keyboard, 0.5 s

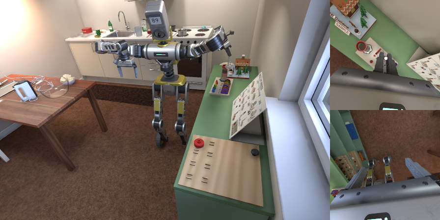R -308 525 1167, 0 100 0, -95 0 32, 110. L 455 529 1396, 47 88 6, 13 0 -99, 9. Base. Camera 831, -6 59 81, 100 10 0

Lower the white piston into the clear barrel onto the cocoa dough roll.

L> d7 w26 q20 x3
